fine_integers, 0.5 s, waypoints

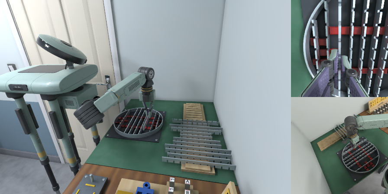R 575 40 953, 0 -2 -100, -100 -2 0, 4. Base. Camera 801 -771 1444, -26 87 -41, 97 25 -7
57500,4043,95305,22316,-21915,224,362,0,0,0

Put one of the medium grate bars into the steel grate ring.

57524,4167,93132,22363,-21948,-72,0,-6,-2,-1
